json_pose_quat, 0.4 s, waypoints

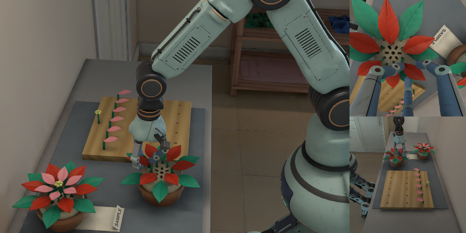R 449 62 133, 6 0 -100, 99 9 6, 32, tips 0 -17 146, 23 15 147, -23 15 146. Base. Camera 318 1021 976, 5 -81 -59, -100 -7 2
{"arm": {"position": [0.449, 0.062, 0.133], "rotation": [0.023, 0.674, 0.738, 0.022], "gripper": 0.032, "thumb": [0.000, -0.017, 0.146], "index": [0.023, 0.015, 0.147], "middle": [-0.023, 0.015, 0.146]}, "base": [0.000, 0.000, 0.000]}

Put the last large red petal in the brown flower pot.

{"arm": {"position": [0.449, 0.061, 0.126], "rotation": [0.035, 0.673, 0.738, 0.032], "gripper": 0.017, "thumb": [0.000, -0.020, 0.147], "index": [0.018, 0.013, 0.145], "middle": [-0.019, 0.014, 0.145]}}
